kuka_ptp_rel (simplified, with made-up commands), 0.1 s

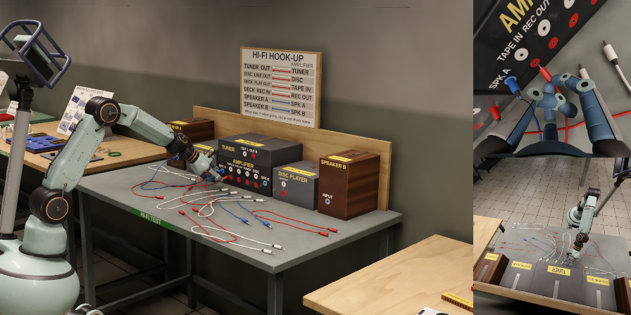R joints 4 16 94 -48 15 -151, 683 -96 38, 69 -25 -68, -72 -27 -64, 13, tips 0 29 102, 8 2 143, -7 -2 141. Torso joints 44. Base. Camera -935 -1950 745, 66 71 -24, 73 -68 0

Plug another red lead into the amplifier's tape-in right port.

GRIP(11.7)
